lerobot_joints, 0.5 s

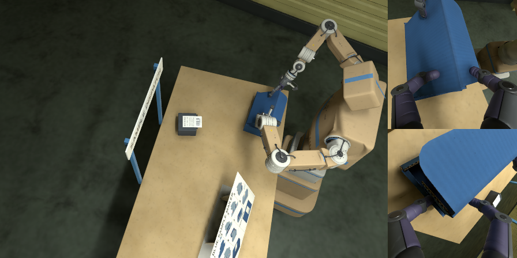R joints 108 39 -108 125 -43 -8 108, 391 -94 938, 28 52 -81, 32 74 59, 62, tips 0 -42 141, 0 37 141. L joints 102 38 -98 105 -50 31 166, 356 84 966, -20 -63 -75, -98 12 16, 53, tips 0 40 140, 0 -30 134. Torso joints 459. Base. Camera 479 1085 2525, 14 -43 -89, -91 -41 6
{"right_j1.pos": 108.2, "right_j2.pos": 39.4, "right_j3.pos": -108.4, "right_j4.pos": 125.4, "right_j5.pos": -42.9, "right_j6.pos": -8.5, "right_j7.pos": 108.3, "right_grip.pos": 49, "right_thumb_x.pos": 0.0, "right_thumb_y.pos": -41.9, "right_thumb_z.pos": 140.6, "right_index_x.pos": 0.0, "right_index_y.pos": 36.5, "right_index_z.pos": 140.6, "left_j1.pos": 102.0, "left_j2.pos": 37.9, "left_j3.pos": -98.1, "left_j4.pos": 105.1, "left_j5.pos": -50.3, "left_j6.pos": 31.2, "left_j7.pos": 165.7, "left_grip.pos": 42, "left_thumb_x.pos": 0.0, "left_thumb_y.pos": 39.5, "left_thumb_z.pos": 140.3, "left_index_x.pos": 0.0, "left_index_y.pos": -30.3, "left_index_z.pos": 133.9, "t1.pos": 458.8, "forward.pos": 0.0, "left.pos": 0.0, "turn_left.pos": 0.0}

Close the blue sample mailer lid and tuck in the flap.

{"right_j1.pos": 108.1, "right_j2.pos": 40.2, "right_j3.pos": -108.4, "right_j4.pos": 125.2, "right_j5.pos": -42.4, "right_j6.pos": -7.8, "right_j7.pos": 106.7, "right_grip.pos": 49, "right_thumb_x.pos": 0.0, "right_thumb_y.pos": -38.6, "right_thumb_z.pos": 140.7, "right_index_x.pos": 0.0, "right_index_y.pos": 39.9, "right_index_z.pos": 141.2, "left_j1.pos": 101.0, "left_j2.pos": 41.3, "left_j3.pos": -98.9, "left_j4.pos": 118.3, "left_j5.pos": -46.0, "left_j6.pos": 10.5, "left_j7.pos": 159.8, "left_grip.pos": 32, "left_thumb_x.pos": 0.0, "left_thumb_y.pos": 31.8, "left_thumb_z.pos": 133.2, "left_index_x.pos": 0.0, "left_index_y.pos": -25.8, "left_index_z.pos": 129.8, "t1.pos": 458.2, "forward.pos": 0.0, "left.pos": -0.1, "turn_left.pos": 0.0}
